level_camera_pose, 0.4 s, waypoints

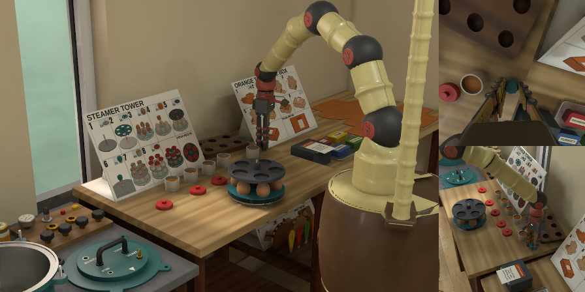R 176 890 2363, 0 100 0, 40 0 92, 30. Base. Camera 928, 0 36 93, 100 0 0
R544722841500600500540500592030 B500500500

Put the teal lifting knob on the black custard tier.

R544717840500600500539500592024
